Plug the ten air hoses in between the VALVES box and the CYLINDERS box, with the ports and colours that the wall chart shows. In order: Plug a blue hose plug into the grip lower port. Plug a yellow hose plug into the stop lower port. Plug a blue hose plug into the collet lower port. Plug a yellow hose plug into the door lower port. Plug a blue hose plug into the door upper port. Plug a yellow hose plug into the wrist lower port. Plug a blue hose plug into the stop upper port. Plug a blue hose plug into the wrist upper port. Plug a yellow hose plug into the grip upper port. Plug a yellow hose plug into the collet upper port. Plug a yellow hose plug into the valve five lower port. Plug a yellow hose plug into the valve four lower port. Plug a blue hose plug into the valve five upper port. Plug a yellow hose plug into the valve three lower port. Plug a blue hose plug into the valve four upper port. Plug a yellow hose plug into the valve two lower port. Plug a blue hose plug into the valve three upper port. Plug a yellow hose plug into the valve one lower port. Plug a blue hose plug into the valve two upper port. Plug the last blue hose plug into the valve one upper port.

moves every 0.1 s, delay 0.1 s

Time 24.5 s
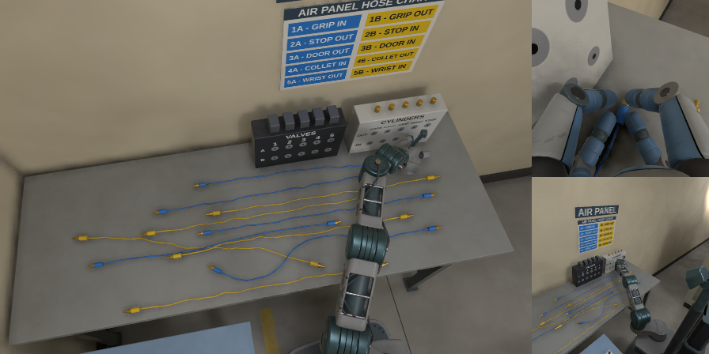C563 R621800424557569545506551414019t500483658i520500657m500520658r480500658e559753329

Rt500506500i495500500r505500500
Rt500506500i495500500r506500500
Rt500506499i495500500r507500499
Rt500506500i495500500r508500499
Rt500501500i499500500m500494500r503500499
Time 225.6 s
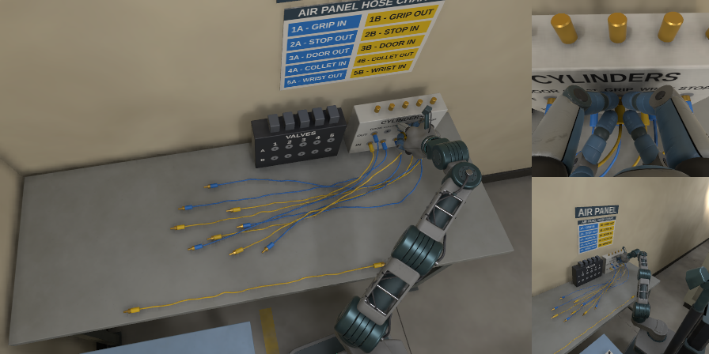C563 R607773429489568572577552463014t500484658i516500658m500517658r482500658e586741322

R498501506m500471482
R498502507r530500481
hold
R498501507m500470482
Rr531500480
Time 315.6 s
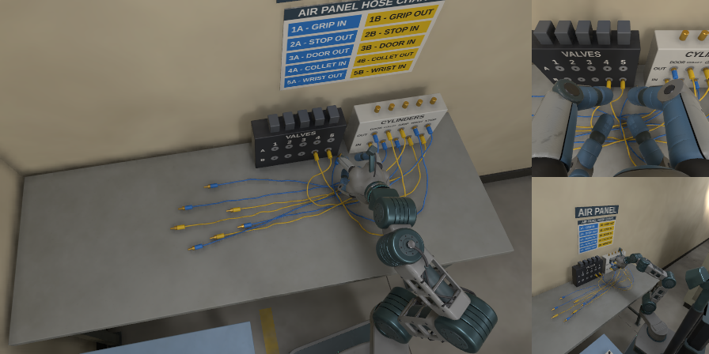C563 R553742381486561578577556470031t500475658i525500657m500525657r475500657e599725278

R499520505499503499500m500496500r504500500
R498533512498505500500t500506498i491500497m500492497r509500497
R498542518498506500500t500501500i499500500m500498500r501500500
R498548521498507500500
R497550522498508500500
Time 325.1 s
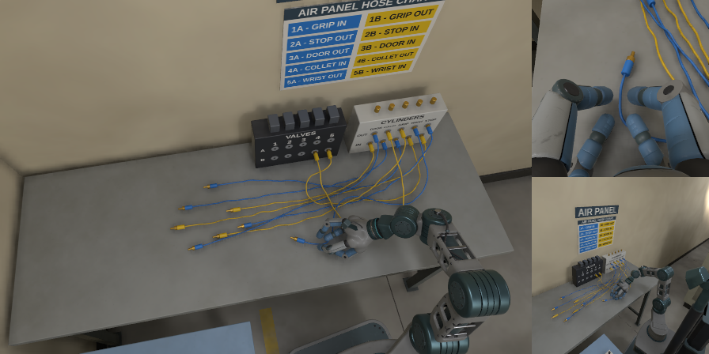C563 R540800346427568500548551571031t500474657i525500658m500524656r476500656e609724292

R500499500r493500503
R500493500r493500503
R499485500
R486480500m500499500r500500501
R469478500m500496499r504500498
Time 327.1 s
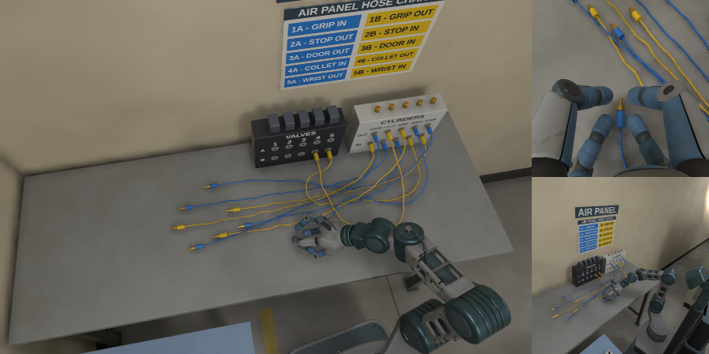C563 R522796349431568524568552552032t500474657i525500658m500526658r474500658e605723282

R500511500t500505500i494500500m500495500r505500500
R500507500
R500504500t500505500m500495500r505500500
R500504500t500505500i494500500m500495500r505500500
R500504500t500505500i494500500m500499500r499500500
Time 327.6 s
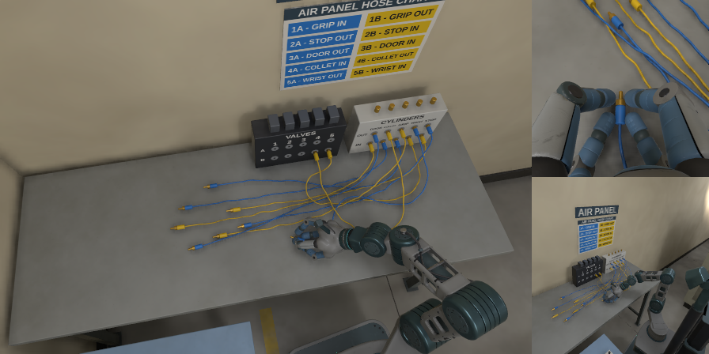C563 R522800349430568524568552552022t500480657i520500658m500521658r479500657e604723284

Rt500505500i494500500m500501500r499500500
Rt500505500i494500500
Rt500505500i494500499
Rt500505500i494500500
Rt500505500i494500500
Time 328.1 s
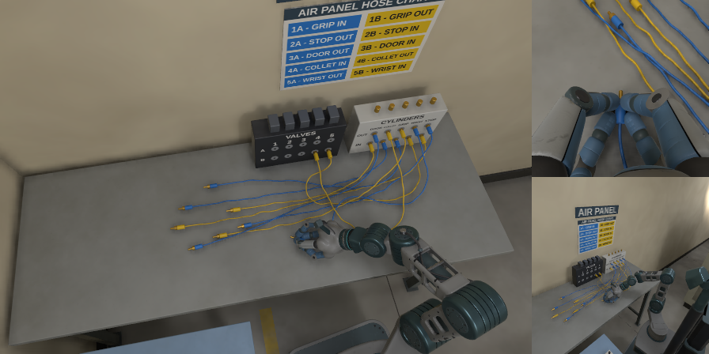C563 R522800349430568524568552552014t500487658i511500658m500520657r480500657e604723284

Rt500495500i506500500m500497501r503500501
Rm500496501r504500501
Rt500495499
Rm500496500r504500500
Rm500496499
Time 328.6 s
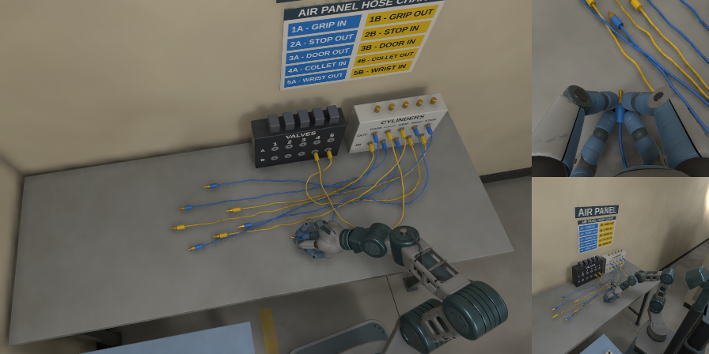C563 R522800349430568524568552552017t500483658i517500658m500519659r481500659e604723284

Rm500495499r505500499
Rm500495498
Rr505500498
Rm500494497r506500498
hold
Rr506500497
R499503500m500493497
Rr506500497
Rr507500497
Rm500493496
Rm500492496
Rr508500497
Rr508500496
R499501500m500491496
R499498500
R499494500
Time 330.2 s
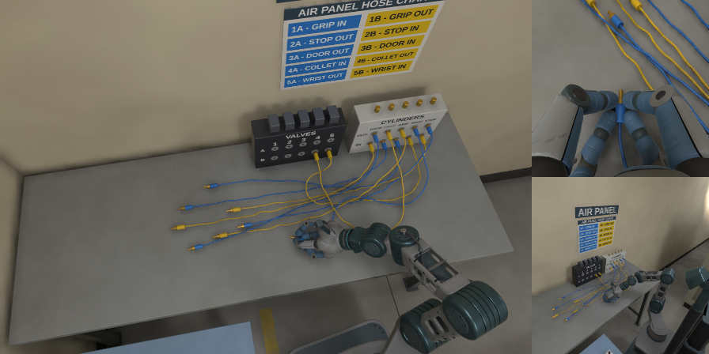C563 R522800349431568524568552552017t500483657i517500658m500519658r481500658e604723284

R500490500m500490496r509500496
R501487502500502500500
R503485507500505500500m500490495r510500495
R507483515500508500500
R514481525500513500500m500489495
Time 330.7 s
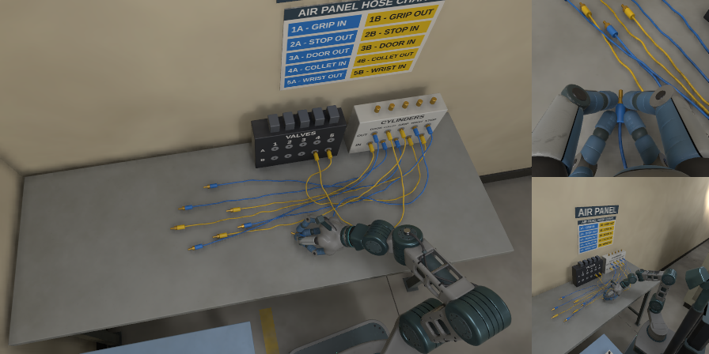C563 R524793352432568528572552547017t500483657i517500658m500519658r481500658e605723280

R519479535500518500500m500489495r511500495
R522479542500521500500
R522480546500524500500m500488495
R522481547500525500500
R522482548500525500500m500488494r512500495
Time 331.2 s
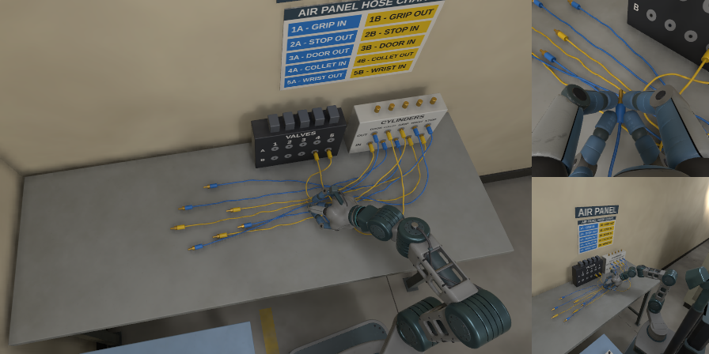C563 R535782375448568551584552516017t500483657i517500658m500519658r481500658e604723280

R522483549501526500500
R521485550501526500500m500487494
R519486551501524499500
R517489549501522499500m500487494
R513491543501518500500r513500494e480502529
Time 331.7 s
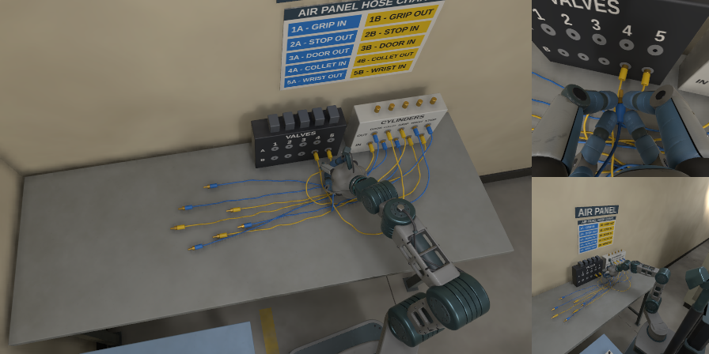C563 R547775401475568568583552479017t500483657i517500658m500518658r482500658e593723292

R508494534501514500500e483503526
R503498525501510500500m500486493
R499500515501505499500
R500500507501502499500r513500493
Rr514500493
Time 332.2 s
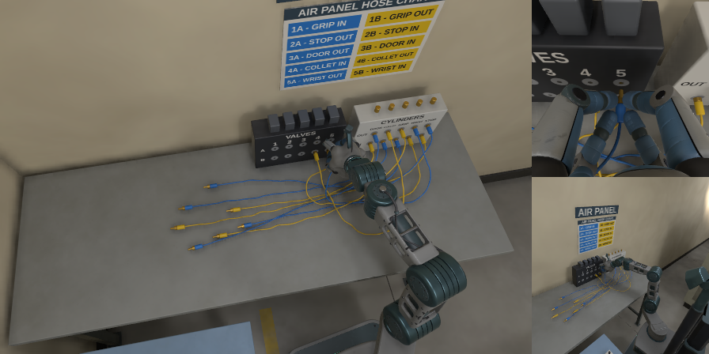C563 R550773413486568572579552466017t500483657i517500658m500518658r482500658e587724301

hold
Rm500485493
hold
Rr514500493
R499501501m500485492
R498502502499499500500
R498502503m500484492r515500493
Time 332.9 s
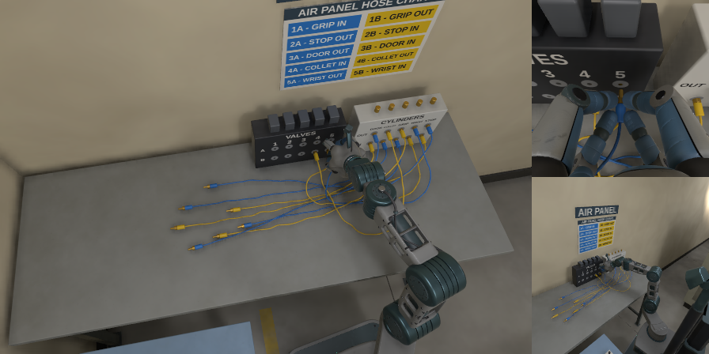C563 R549773413486568572579552467016t500483657i517500658m500518658r482500658e587724301

R500501504
R500500505
R499500505r515500492
R499499506m500484492
R499499506
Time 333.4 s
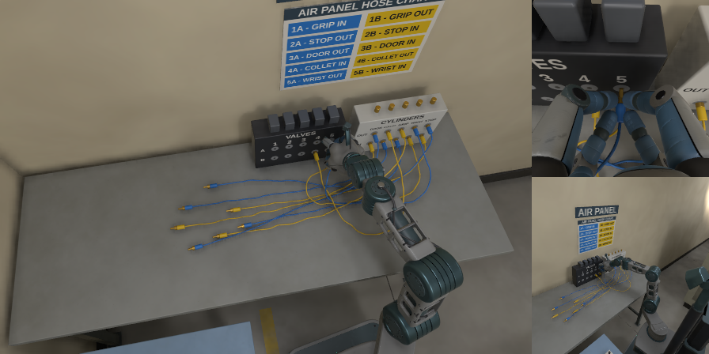C563 R548774416485569571579552467016t500483657i517500658m500518658r482500658e586725303

Rr516500492
hold
Rm500483492
hold
Rm500483491
R499500502t500502499i496500498m500491496r508500496
R499500503t500505498i491500496m500490496r510500496
R499500504t500508496i487500493m500486493r513500493
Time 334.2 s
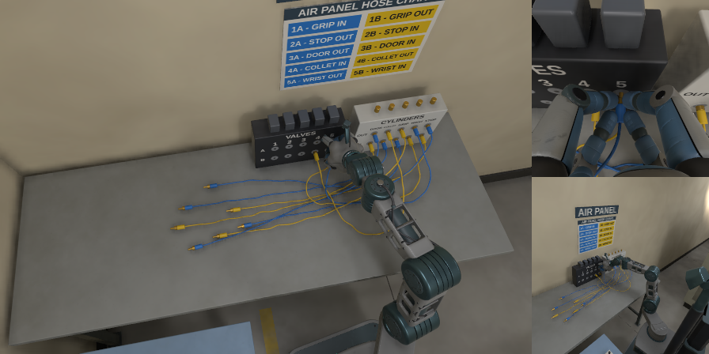C563 R548773417485569571579551467015t500484657i514500656m500518658r481500658e585725304

R499500505i490500495
R499500504r514500493
R499500504501500500500t500498501i502500501m500494497r506500497
R499500505r506500498
R499501504i502500501m500494498
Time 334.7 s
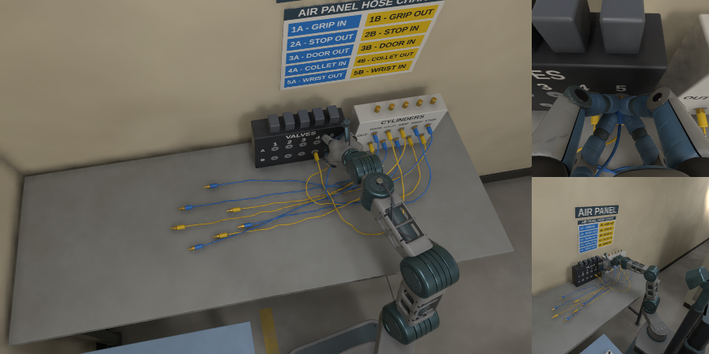C563 R548773419485568572579552467012t500486656i511500655m500517657r483500657e585725305

R499502503501500500500t500501500i499500500m500493498r507500498
Rt500504498i494500497m500490495r510500495
R499502503t500505498i492500497m500489495r511500495
Ri493500497
R499502504501500501500t500498501i502500501m500497499r503500499
Rt500497502i507500503m500500501r499500501
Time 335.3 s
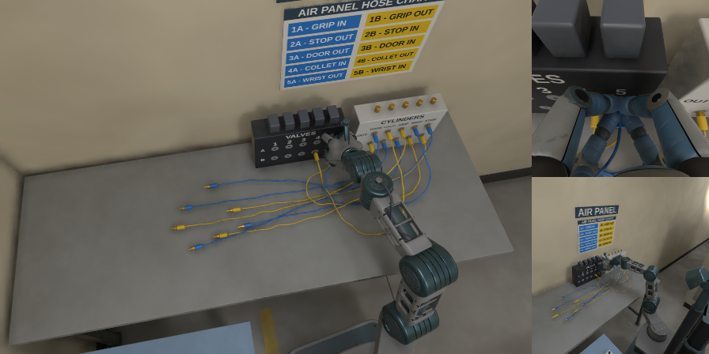C563 R548773419485568572579552467009t500488655i509500655m500515657r485500657e585725306

R499503504t500497502
hold
Rt500497502r499500501
Rt500496502i504500502
Ri505500502r499500501
Rt500495502
Ri506500502r499500501
R499503503501500500500t500490502i511500502m500504500r495500501
R499503501506500501500t500489503i512500503m500505500r494500501
